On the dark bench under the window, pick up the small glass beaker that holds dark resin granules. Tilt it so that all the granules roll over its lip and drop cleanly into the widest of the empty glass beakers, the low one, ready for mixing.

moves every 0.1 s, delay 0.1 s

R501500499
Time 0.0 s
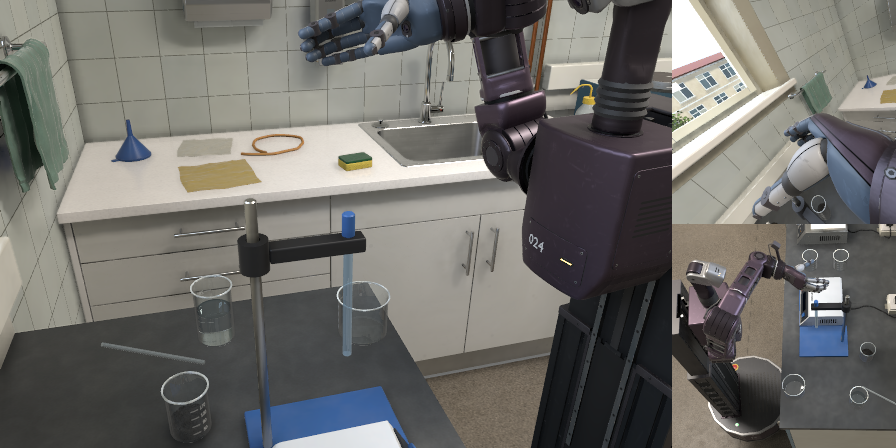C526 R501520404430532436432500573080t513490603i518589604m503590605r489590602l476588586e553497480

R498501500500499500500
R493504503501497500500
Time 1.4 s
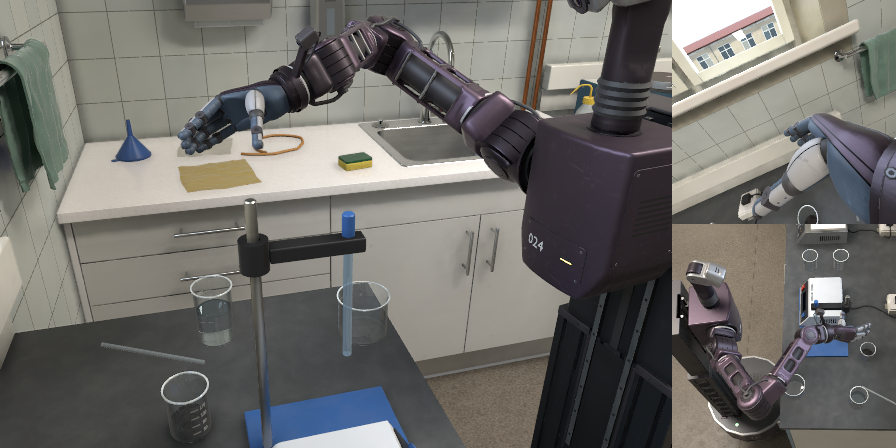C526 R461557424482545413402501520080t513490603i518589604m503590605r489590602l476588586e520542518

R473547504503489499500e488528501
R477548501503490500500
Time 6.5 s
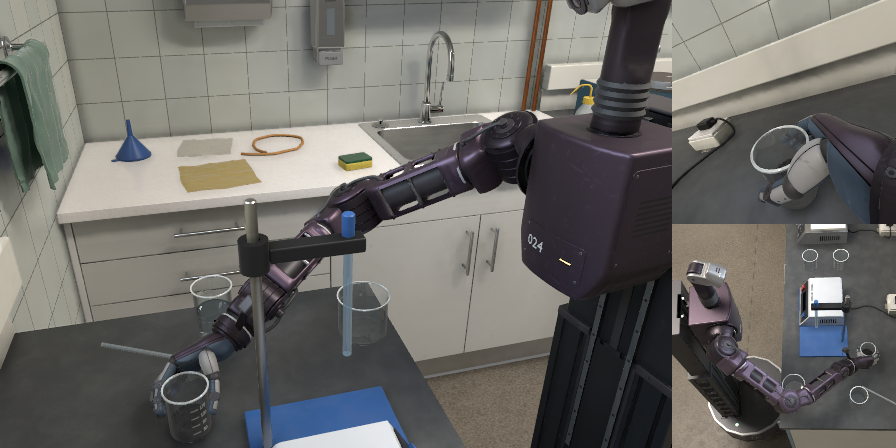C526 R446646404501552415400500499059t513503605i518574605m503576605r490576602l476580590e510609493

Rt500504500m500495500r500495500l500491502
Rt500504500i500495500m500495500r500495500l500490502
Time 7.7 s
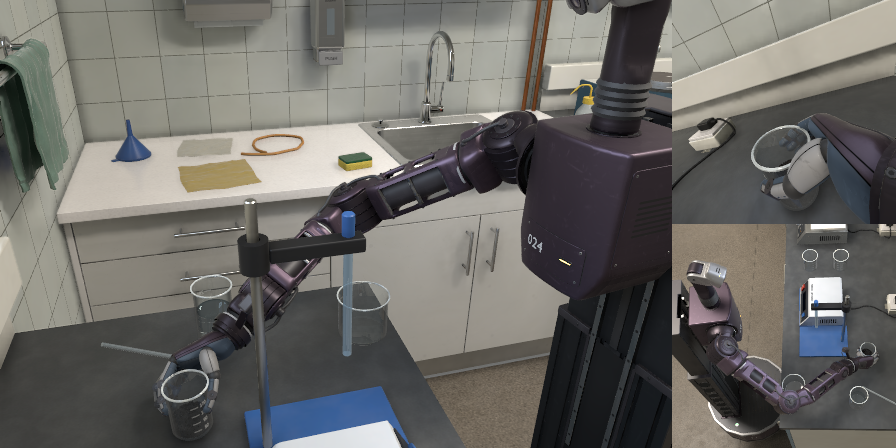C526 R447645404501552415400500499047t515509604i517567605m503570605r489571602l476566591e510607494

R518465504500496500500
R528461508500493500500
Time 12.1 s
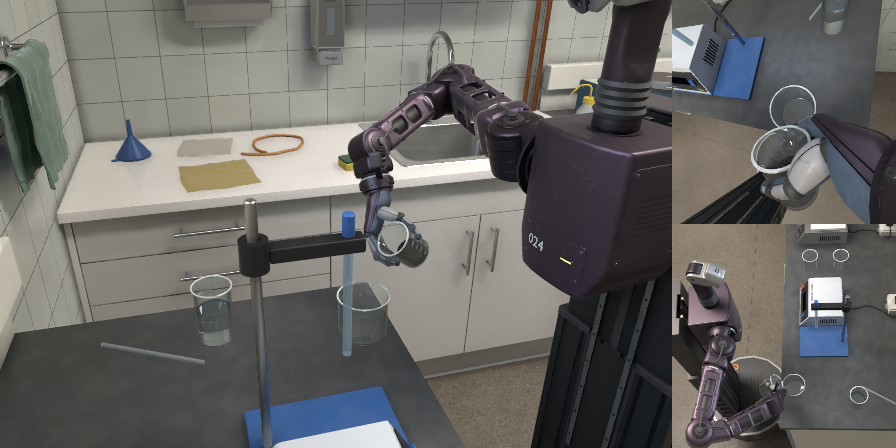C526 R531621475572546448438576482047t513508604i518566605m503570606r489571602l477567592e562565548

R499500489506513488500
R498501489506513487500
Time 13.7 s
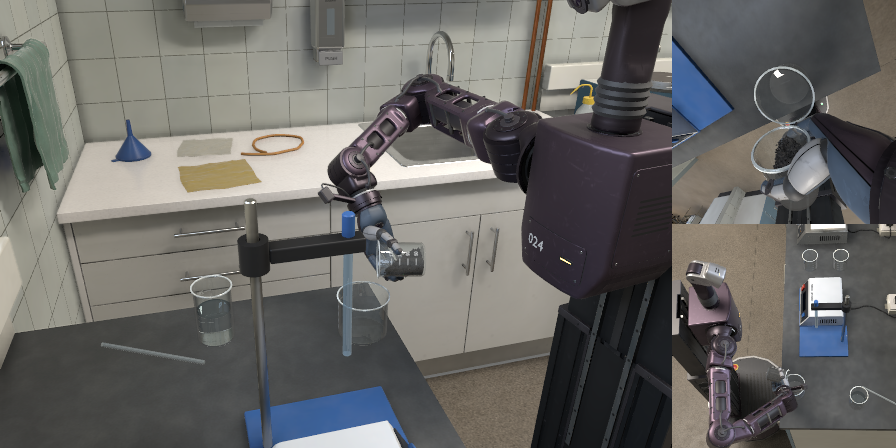C526 R526621463552516416501598519047t513508604i518566605m503570606r489571602l477567592e546570544

R498501497500504494500
R498500497500504494500
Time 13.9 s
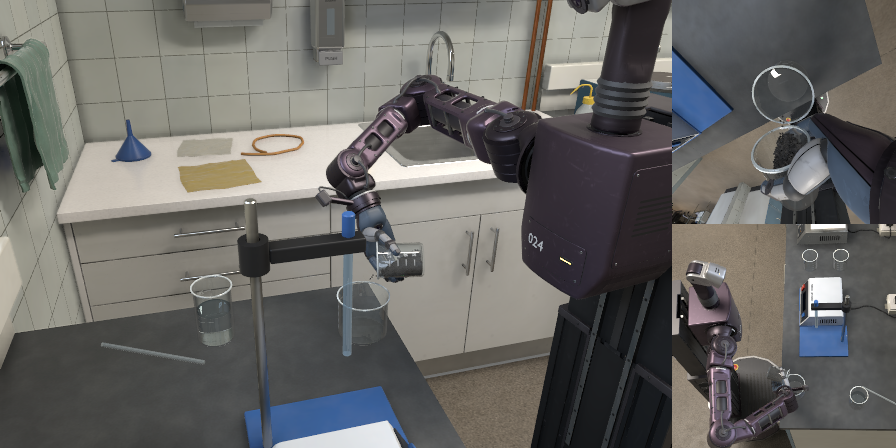C526 R525622463550513414507598519047t513508604i518566605m503570606r489571602l477567592e546570543

R498501498500505493500
R499501498499505493500
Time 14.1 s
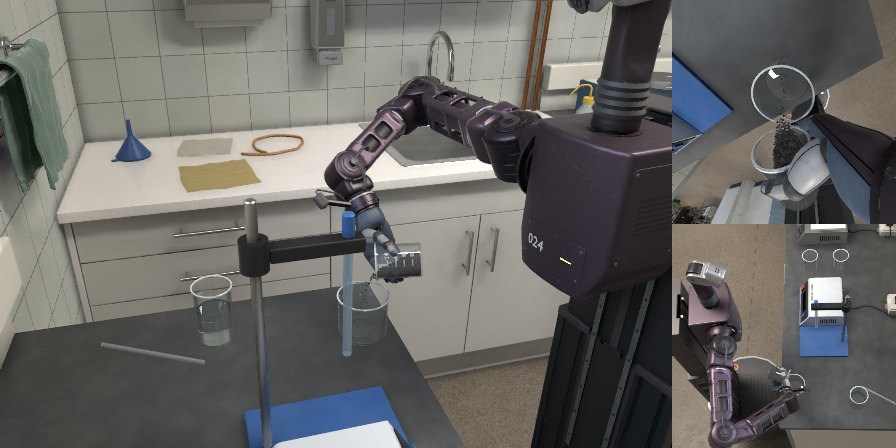C526 R525622462548511413510598519047t513508604i518566605m503570606r489571602l477567592e545570543

R499501498499504493500
R498500497500504493500
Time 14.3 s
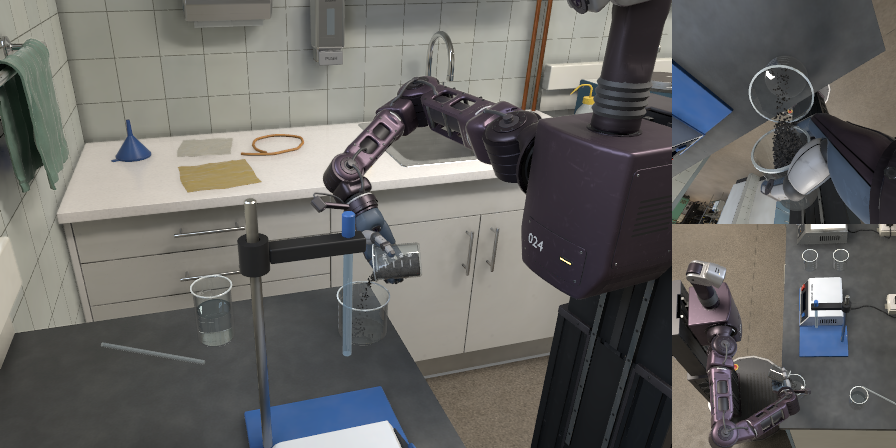C526 R524622462545507411518597517047t513508604i518566605m503570606r489571602l477567592e545571543

R498500497500505493500
R498500498499505494500
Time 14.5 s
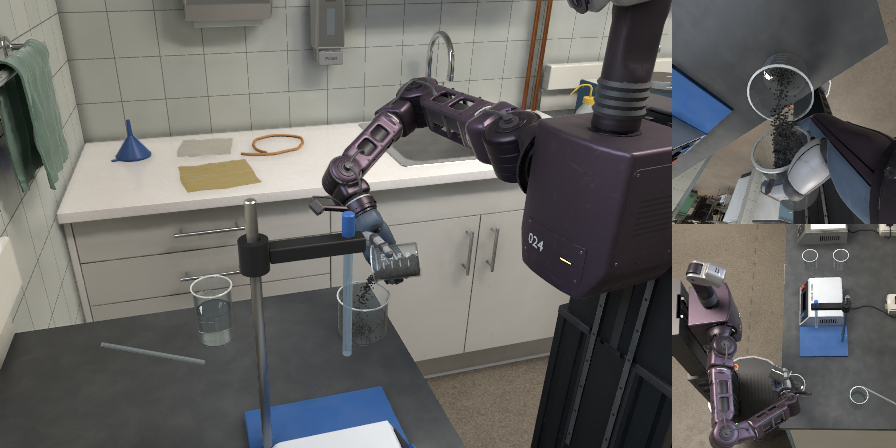C526 R524622462542505410523596516047t514508604i518566605m503570606r489571602l477567592e544571543

R498501498499504494500
R498501498499504494500
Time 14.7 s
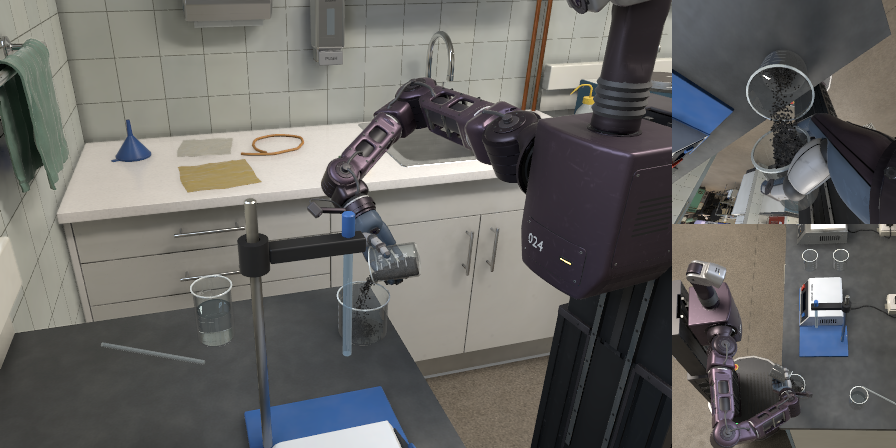C526 R523622462539503408528595514047t514508604i518566605m503570606r489571602l477567592e544571542

R498500498499504493500
R498499498499505493500
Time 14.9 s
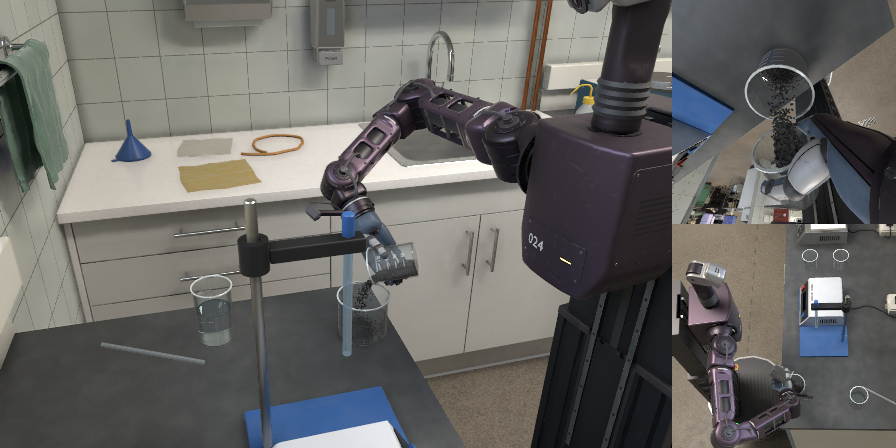C526 R523622461537501407532594513047t514508604i518566605m503570606r489571602l477567592e543572542

R498500498499505493500
R498500499498504494500
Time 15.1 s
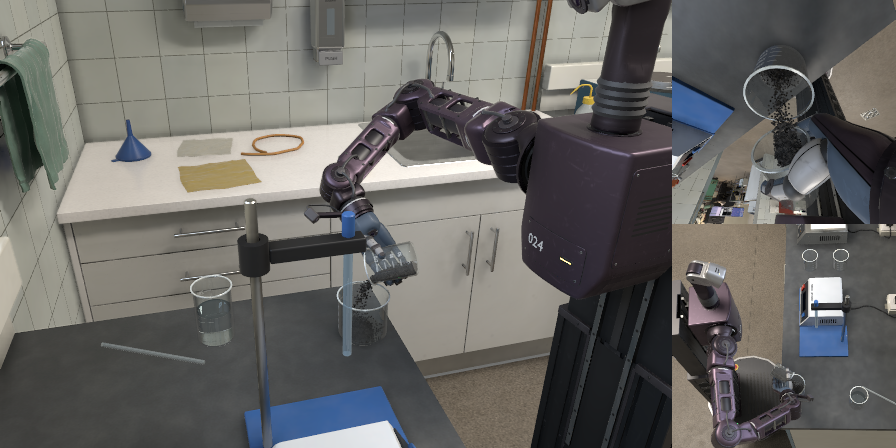C526 R522622461534498406537592511047t514508604i518566605m503570606r489571602l477567592e543572542

R498500499498504494500
R498500499498504494500
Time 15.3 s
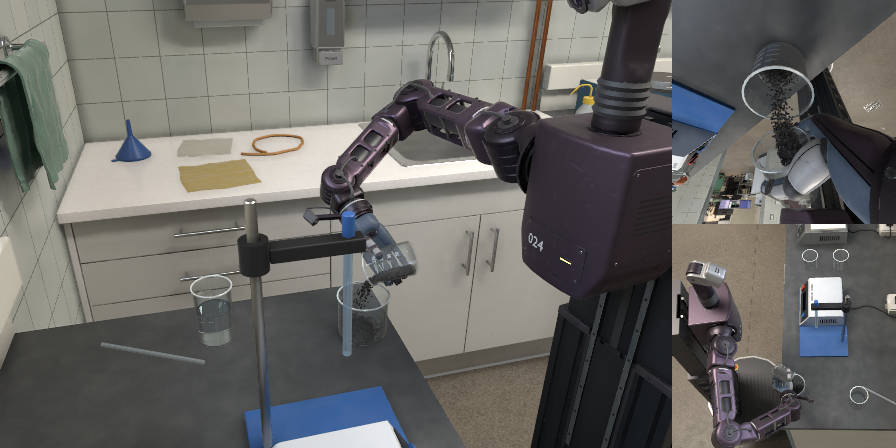C526 R521622461530494405543590508047t514508604i518566605m503570606r489571602l477567592e543572542

R498500498498505493500
R497500498498505493500
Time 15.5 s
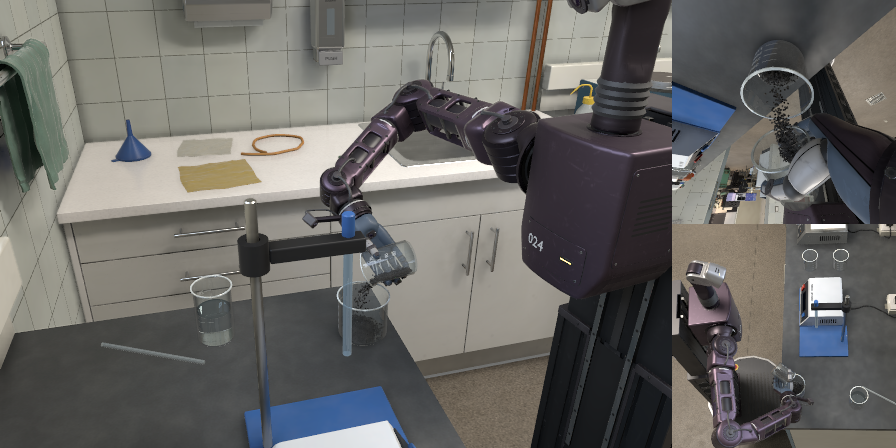C526 R521622461528492404546589506047t514508604i518566605m503570606r489571602l477567592e543572542

R497500499499504494500
R498500499499503495500
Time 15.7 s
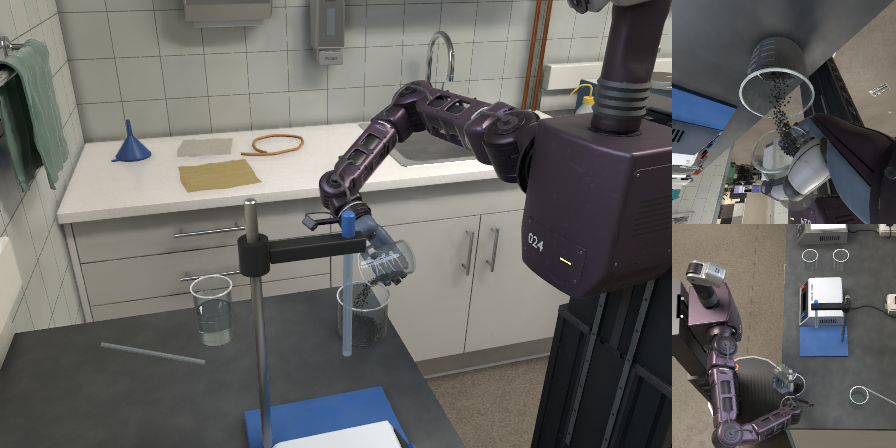C526 R520622461523490403551586503047t514508604i518566605m503570606r489571602l477567592e542573542

R499501499499503496500
R500500499499502497500
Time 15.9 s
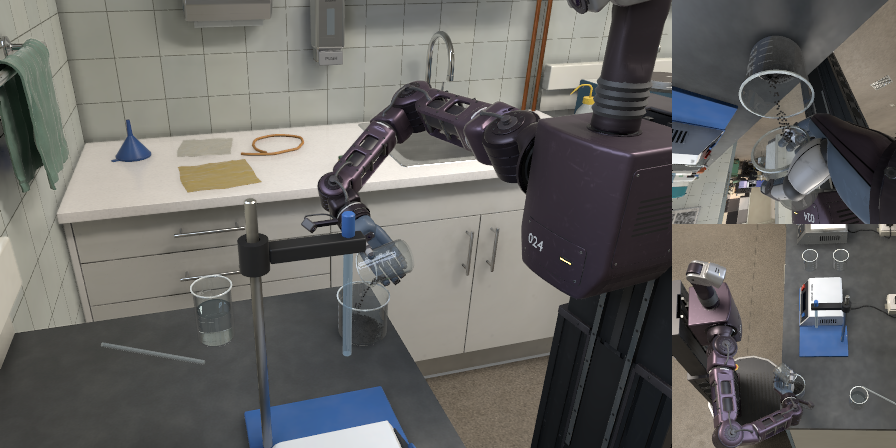C526 R519622461520488403555584501047t514508604i518566605m503570606r489571602l477567592e542573542

hold
hold
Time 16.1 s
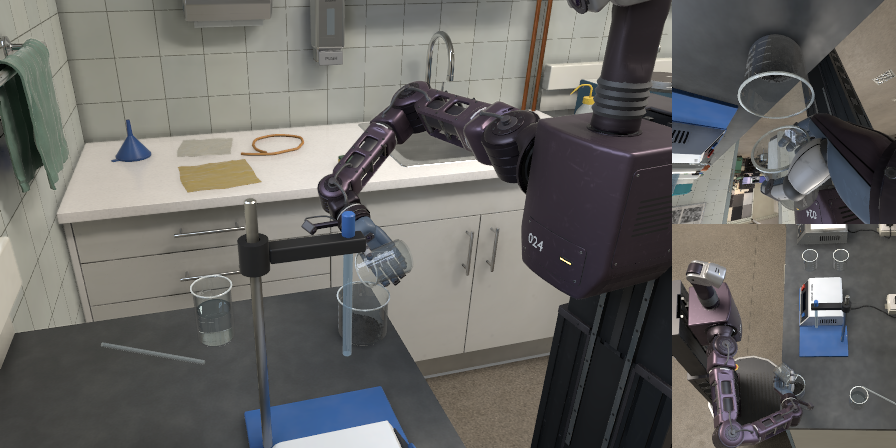C526 R519622461519487403556583500047t514508604i518566605m503570606r489571602l477567592e542573542

hold
R500500499
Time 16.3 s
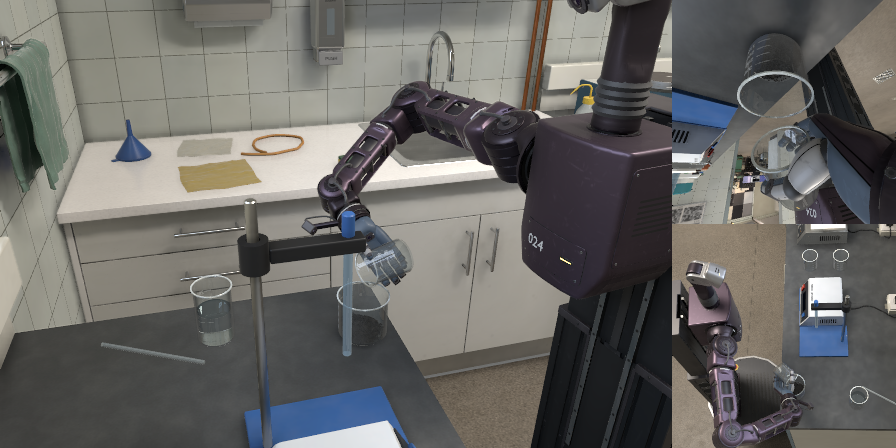C526 R519622461519487403556583499047t514508604i518566605m503570606r489571602l477567592e542573542

hold
hold
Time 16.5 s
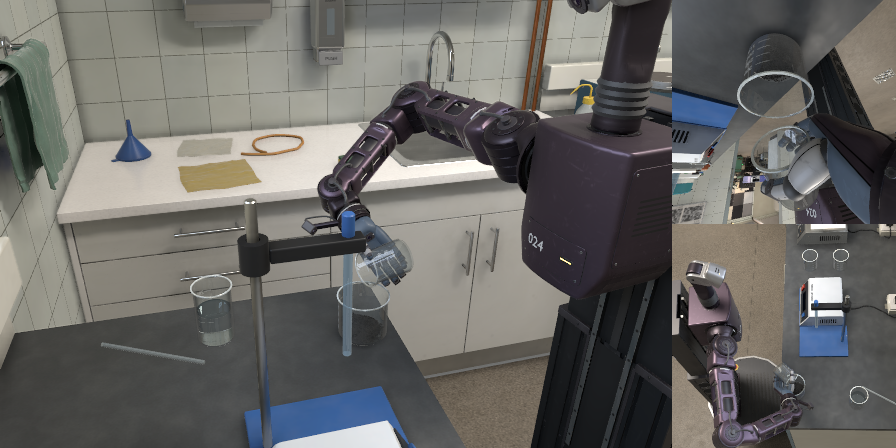C526 R519622461519487403556583499047t514508604i518566605m503570606r489571602l477567592e542573542

R502499499501499503500
R503499499502497505500
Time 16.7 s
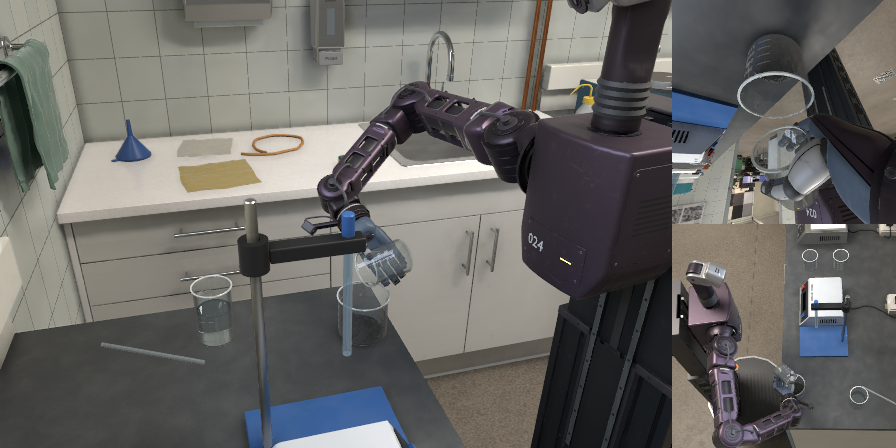C526 R519622461519487403556583500047t514508604i518566605m503570606r489571602l477567592e542573542

R504499499503494509500
R505499499504491513500
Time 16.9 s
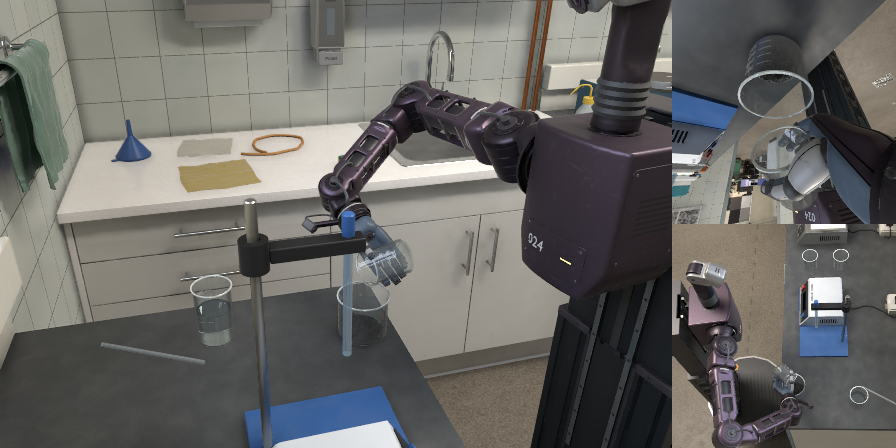C526 R520622461522489403552585502047t514508604i518566605m503570606r489571602l477567592e543573542

R506498500504489515500
R506498500504489516500
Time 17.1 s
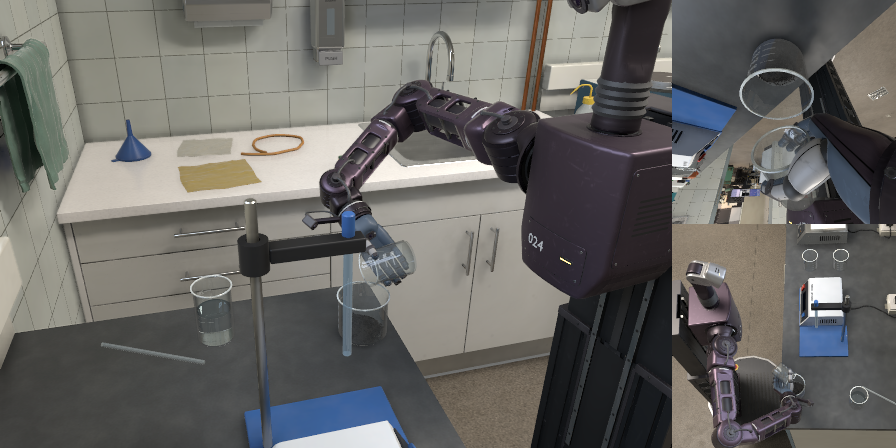C526 R521622461530495405542590509047t514508604i518566605m503570606r489571602l477567592e543572542

R506497500503490516500
R504497500502490516500
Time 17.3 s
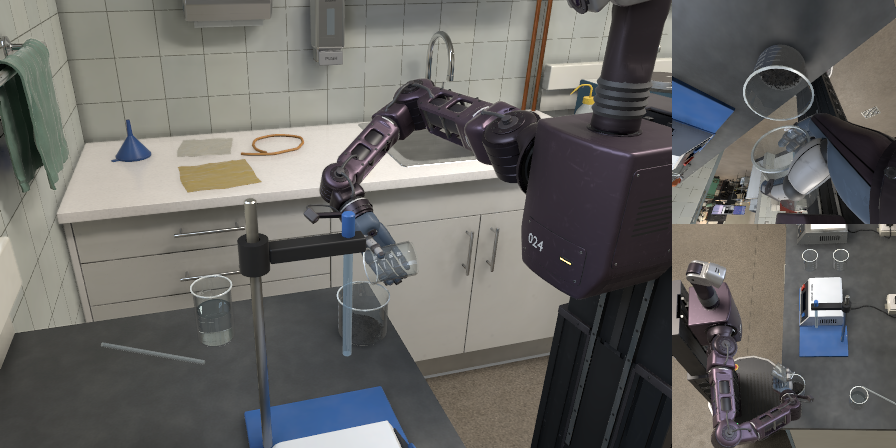C526 R522622461536500407534593513047t514508604i518566605m503570606r489571602l477567592e543572542

R501496498502491517500
R497496496502492518500
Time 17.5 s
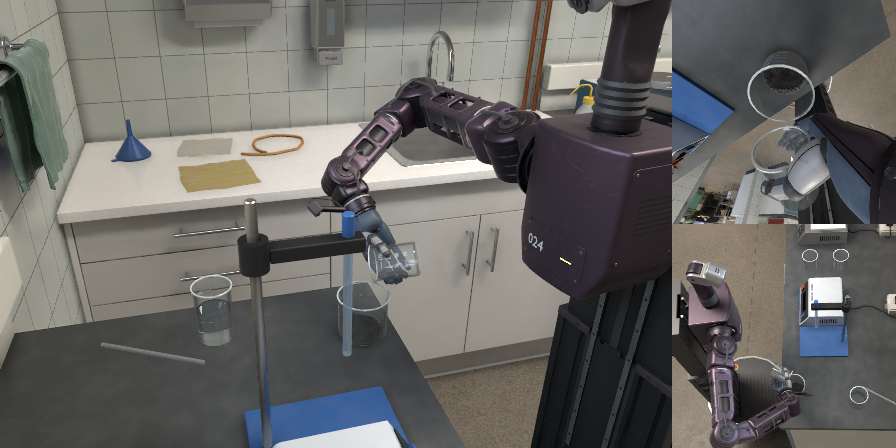C526 R523622462544507410518597517047t514508604i518566605m503570606r489571602l477567592e545570543

R494496494501494518500
R491497493501495519500
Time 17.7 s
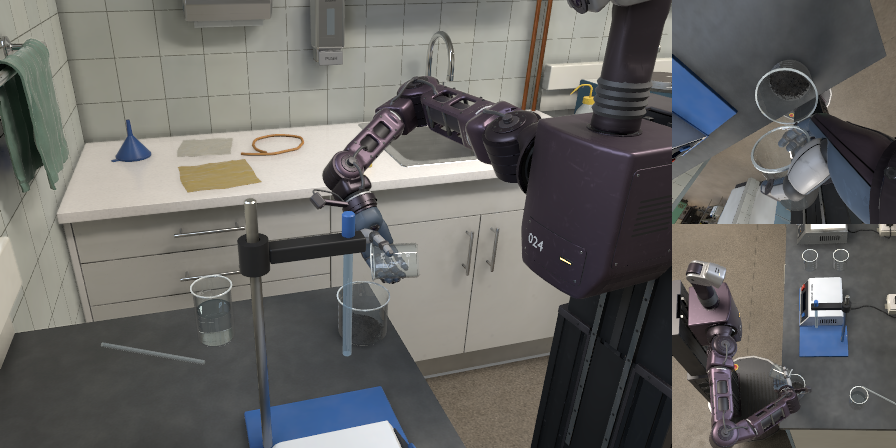C526 R523621461547515413504598519047t514508604i518566605m503570606r489571602l477567592e545570543

R487497491501496519500
R483496489500497519500
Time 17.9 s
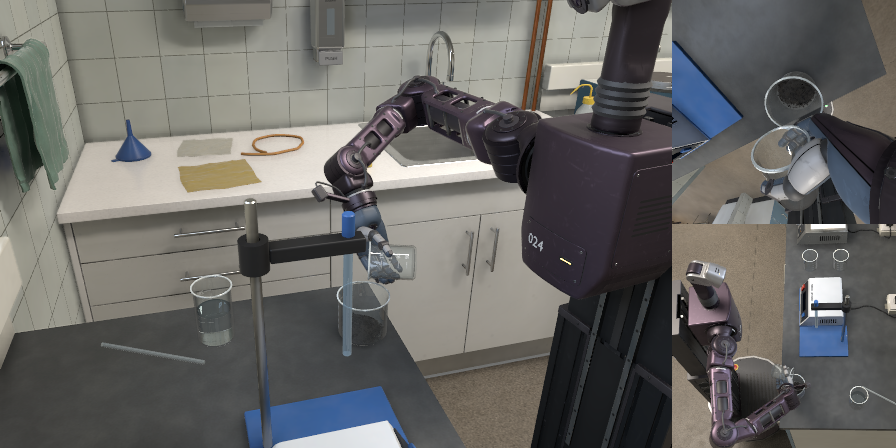C526 R521621460548520414493598519047t514508604i518566605m503570606r489571602l477567592e545570543

R480496487500498519500
R477496485500498520500
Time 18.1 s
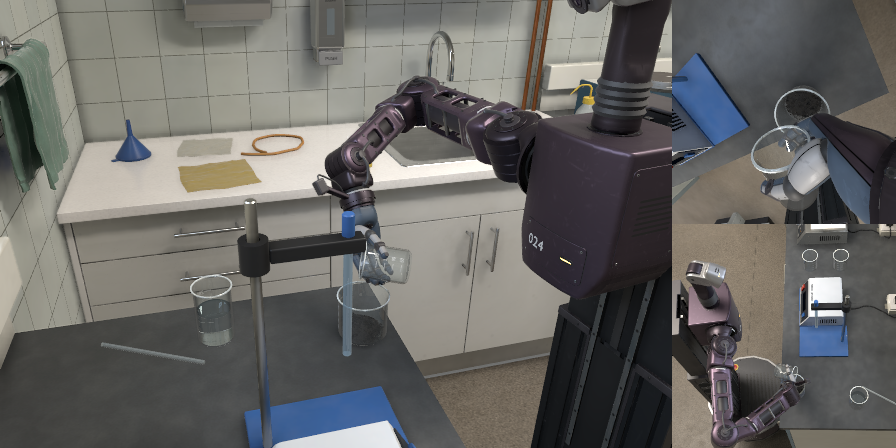C526 R518620458547527416479596519047t514508604i518566605m503570606r489571602l477567592e544570542

R474496483500499520500
R471496482499499519500
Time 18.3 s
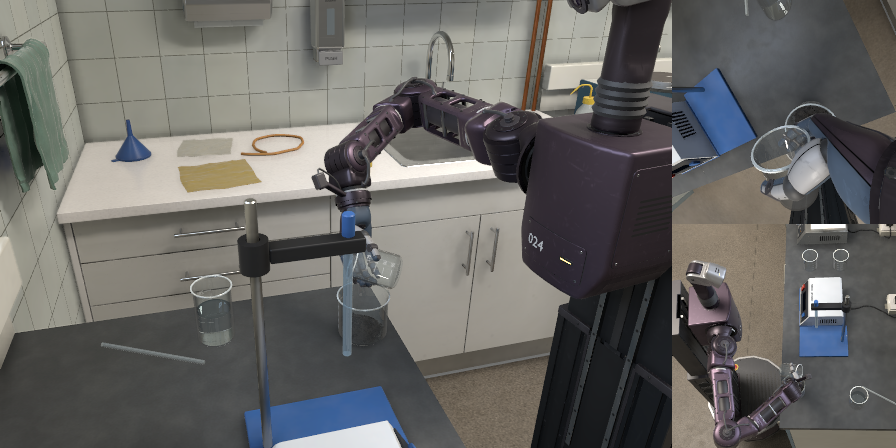C526 R511620454543535416461590518047t514508604i518566605m503570606r489571602l477567592e540572541

R469497480499499519500
R466498478499500520500
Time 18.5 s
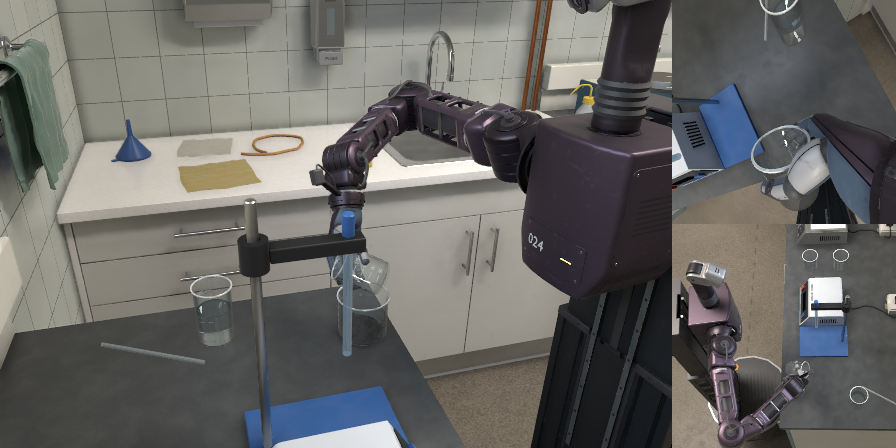C526 R507619452539539417452586517047t514508604i518566605m503570606r489571602l477567592e538573540

R465498477500500519500
R463498475500500519500e476508484
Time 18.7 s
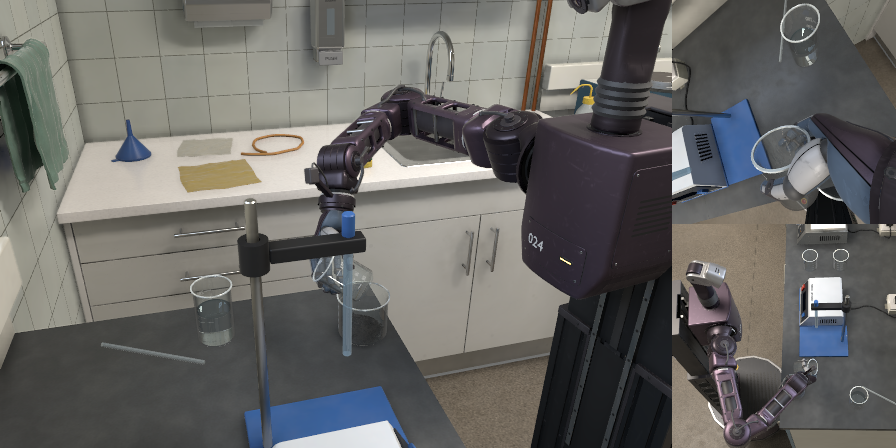C526 R497619446532544416437576516047t514508604i518566605m503570606r489571602l477567592e532576536

R462499474499499519500e476507482
R461499473499499520500
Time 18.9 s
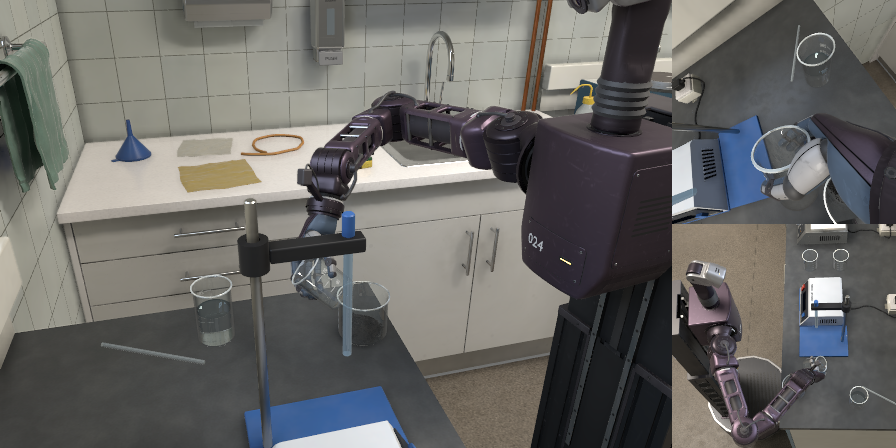C526 R491619442528547417430570516047t514508604i518566605m503570606r489571602l477567592e529577534

R462500472499498520500
R463501471499497519500
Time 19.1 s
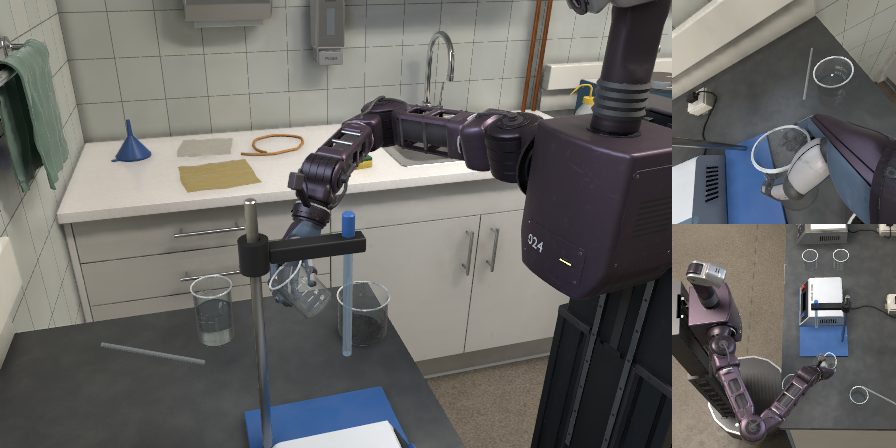C526 R482619437522550417421559514047t514508604i518566605m503570606r489571602l477567592e524579529

R464502470498497519500
R466503470498496519500
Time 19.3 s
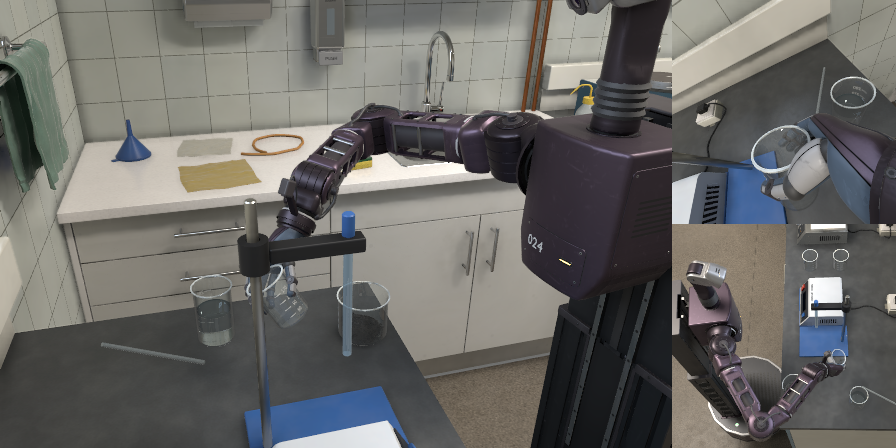C526 R474619431517552417413548512047t514508604i518566605m503570606r489571602l477567592e519581524

R469505471498495519500
R471508473498494518500
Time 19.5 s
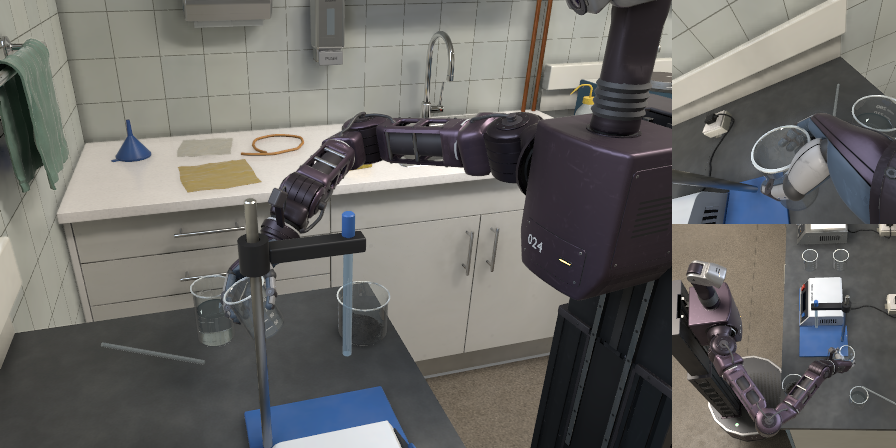C526 R465619423512553416406532507047t514508604i518566605m503570606r489571602l477567592e513586516

R473513473497493518500
R475518474497492517500
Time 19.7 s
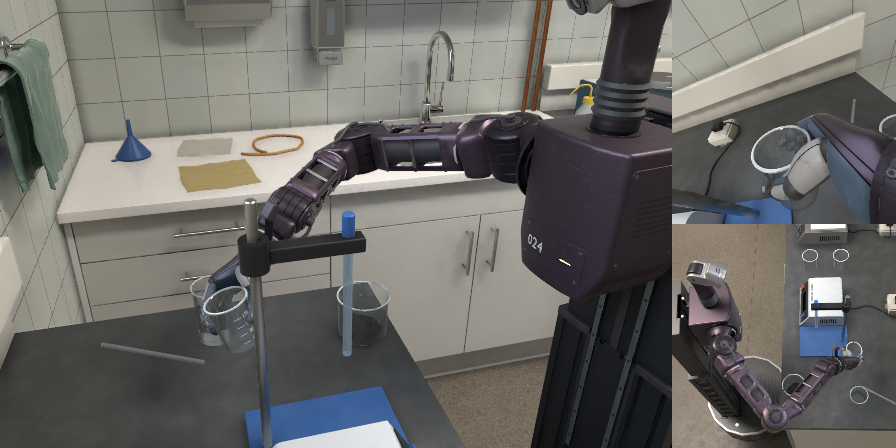C526 R460621419510553416403523503047t514508604i518566605m503570606r489571602l477567592e511587514

R475527472497494516500
R476534472497497513500
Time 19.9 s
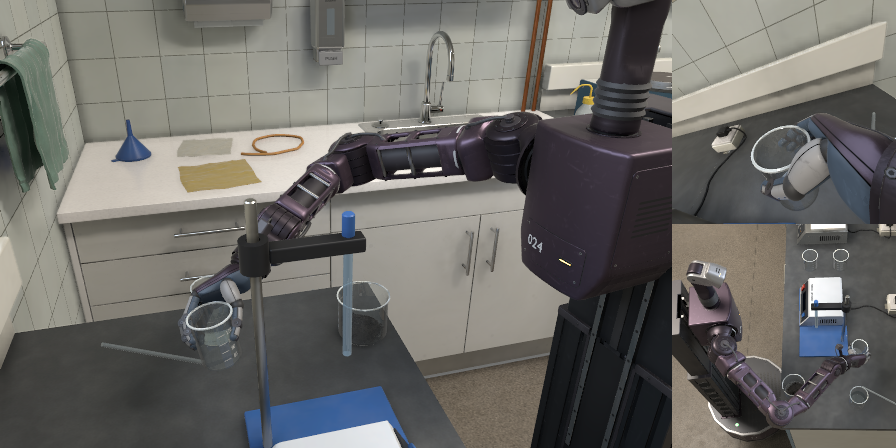C526 R453625412508552415400507495047t514508604i518566605m503570606r489571602l477567592e508594504

R483538477498501508500
R490537485499504504500
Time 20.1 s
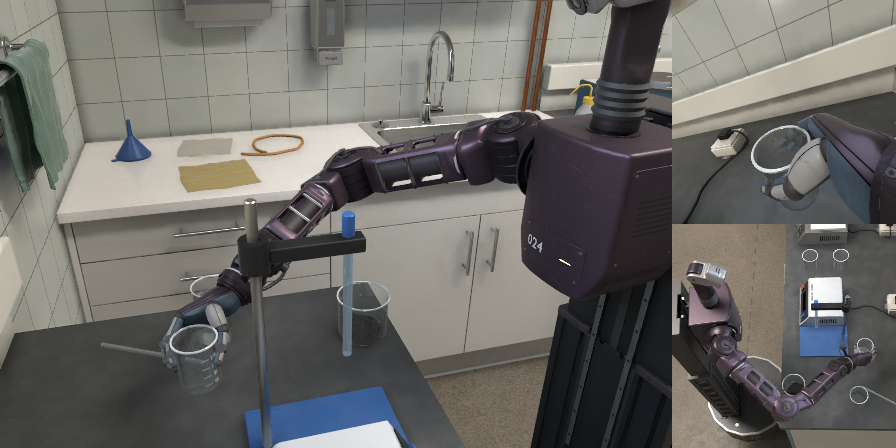C526 R448633406505551414400499493047t514508604i518566605m503570606r489571602l477567592e507601497

R496531494
R500523499
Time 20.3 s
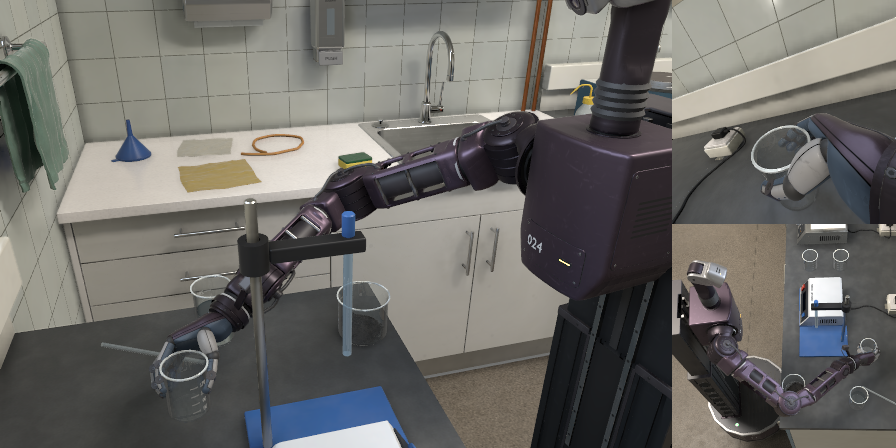C526 R446639403503550414400497495047t514508604i518566605m503570606r489571602l477567592e508604495

R501516500e506513494
R501510500e505510496
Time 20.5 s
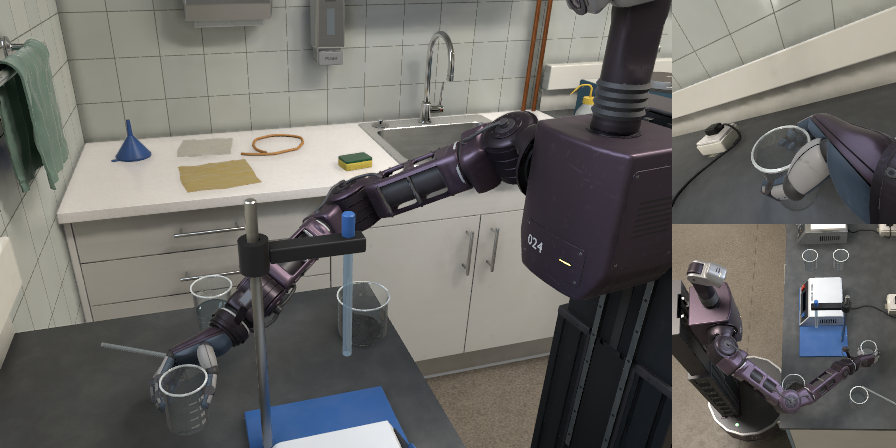C526 R446644403502550413400497496047t514508604i518566605m503570606r489571602l477567592e509608493

hold
hold
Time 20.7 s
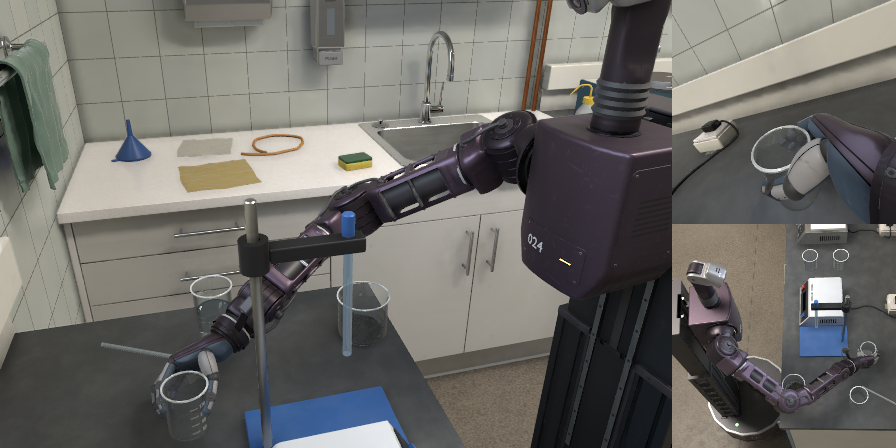C526 R446646403501550413400497497047t514508604i518566605m503570606r489571602l477567592e511610492

R501500500
hold
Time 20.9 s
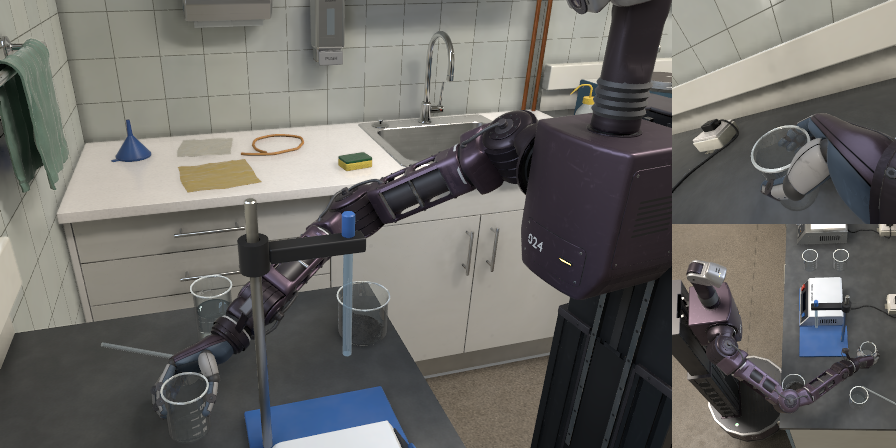C526 R446646403501550414400497497047t514508604i518566605m503570606r489571602l477567592e511610492

Rt501529494i499485497m500490498r500497500
Rt500510500i500495500m500497500r500499500l500499500
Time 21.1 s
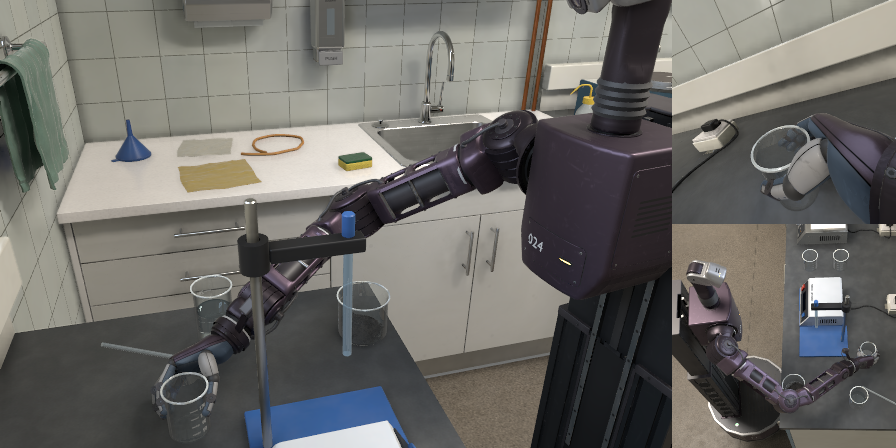C526 R446646403501550414400497497047t514508604i518566605m503570606r489571602l477567592e511610492

Rt500499500i500501500m500501500r500501500l500501500
Rt500497500i500503500m500503500r500504500l500504500
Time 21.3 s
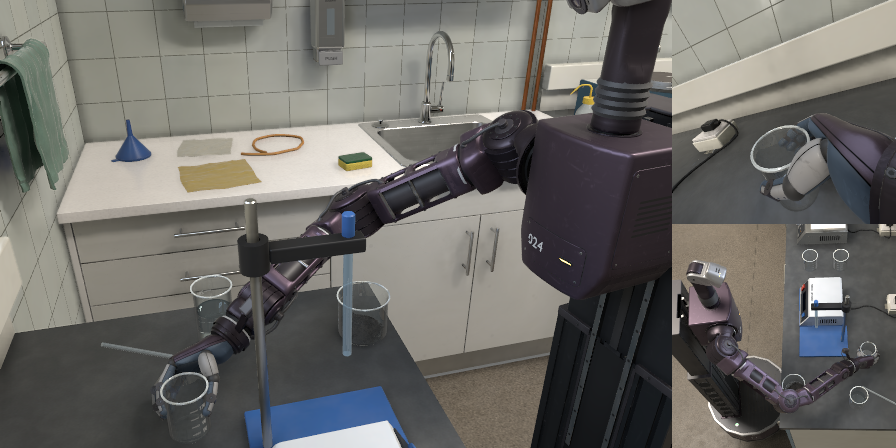C526 R446647403501550414400497497049t514507604i518566605m503570606r489571602l477567592e511610492

Rt499496500i500505500m500505500r500506500l500505500
Rt499486499i500518499m500517499r500516500l500514497
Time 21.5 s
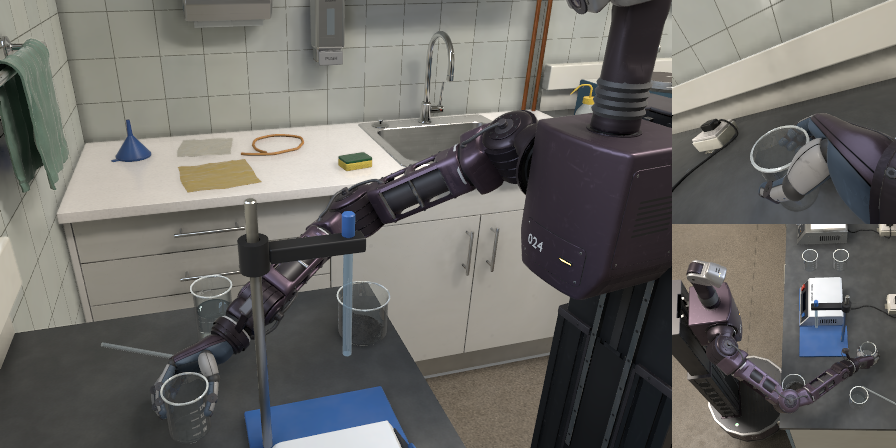C526 R446647403501550414400497497053t514505604i518569605m503572606r489573602l477569592e511610492

Rt499483498i500523497m500518499r500512500l500516495
Rt499488498i499516498m500513499
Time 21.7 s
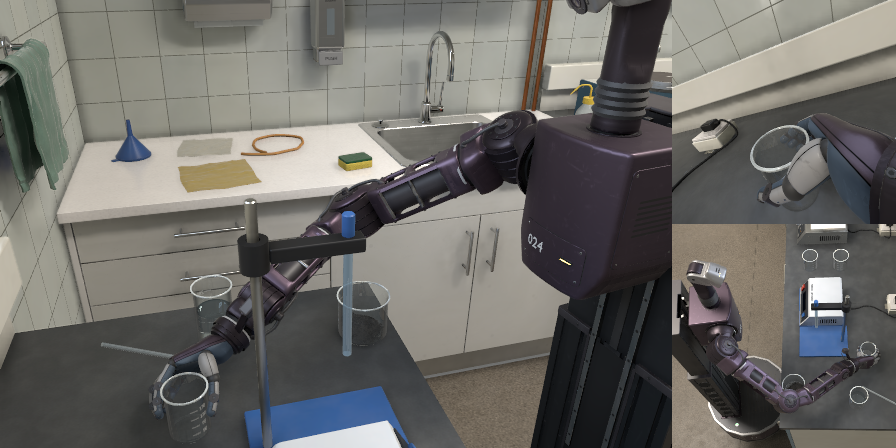C526 R446647403501550414400497497077t513494604i518584605m503585605r489585603l477581589e511610492

Rt499495499i499506499m500505500r500505500l500506497
Rr500504500l500503498
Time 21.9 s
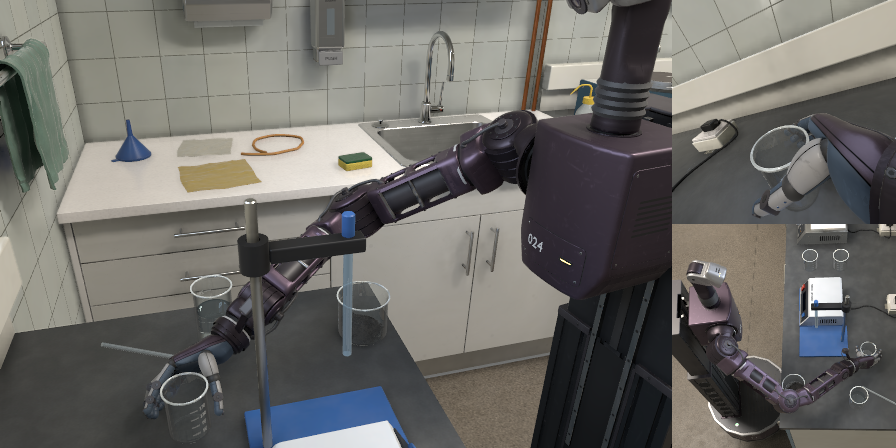C526 R446647403501550414400497497080t513489603i518590604m503590605r489589602l477586587e511610492

hold
hold
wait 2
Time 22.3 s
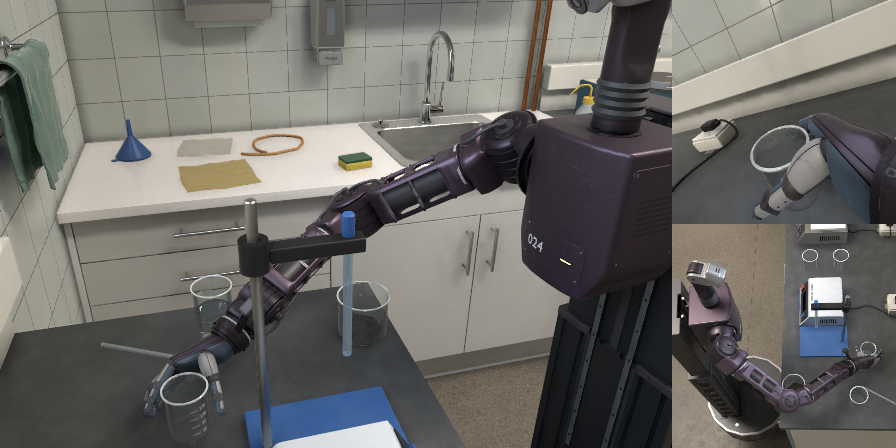C526 R446647403501550414400497497080t512489603i517590604m503590605r489590602l477588586e511611492

hold
R502497502
R502493506
R501487510
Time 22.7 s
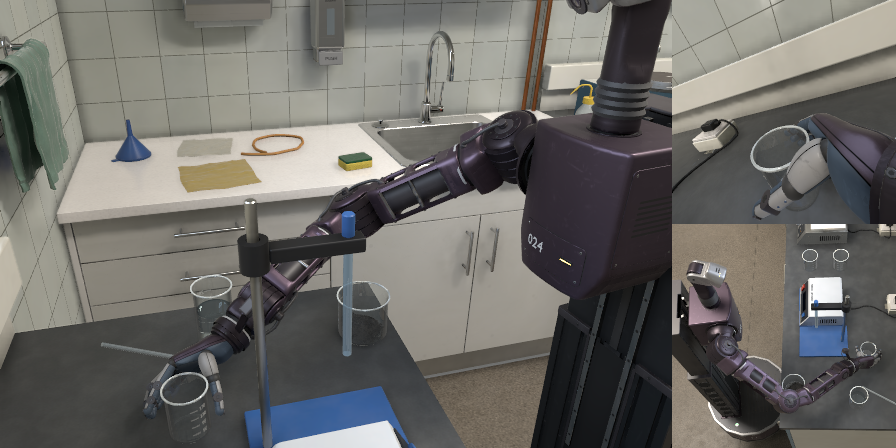C526 R446646404501550414400497497080t512489603i517590604m503590605r489590602l477588586e511610493

R501480512
R501471514
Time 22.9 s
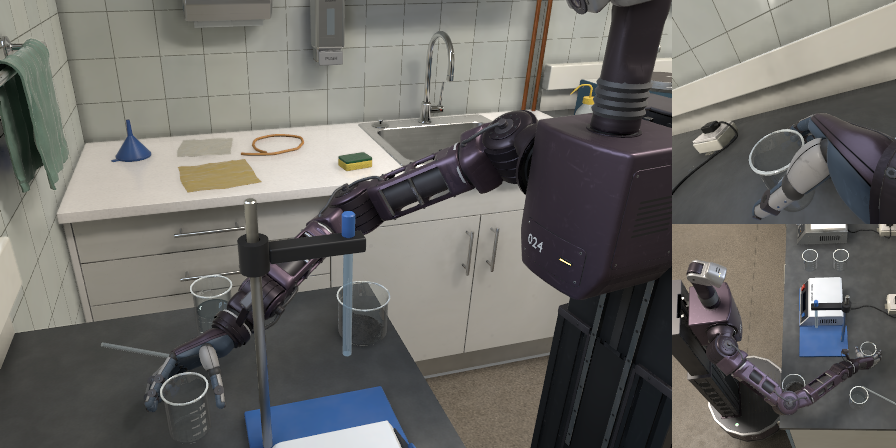C526 R446644406501550414400497497080t512489603i517590604m503590605r489590602l477588586e511609494

R502462514
R502458512
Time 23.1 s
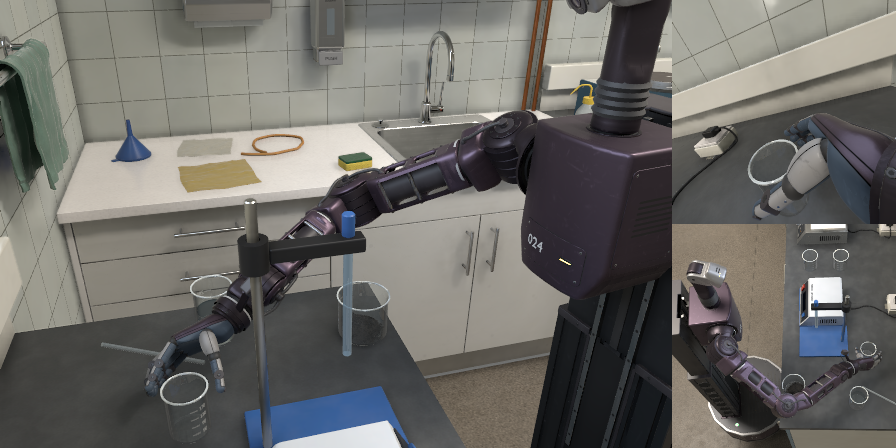C526 R446636409501550414400497497080t512489603i517590604m503590605r489590602l477588586e510603501

R501456510
R501460507
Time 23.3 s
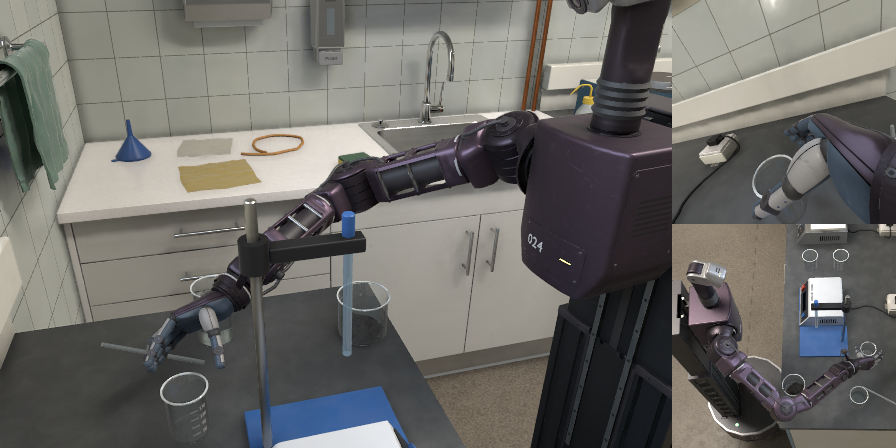C526 R446627412501550414400497497080t512489603i517590604m503590605r489590602l477588586e509597504

R502466504
R501475501
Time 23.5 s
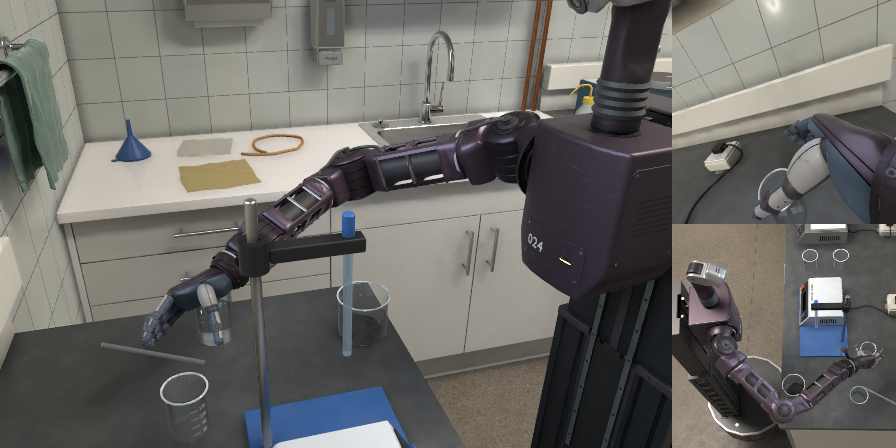C526 R446621413501550414400497497080t512489603i517590604m503590605r489590602l477588586e509595505

R501485500
R501493500
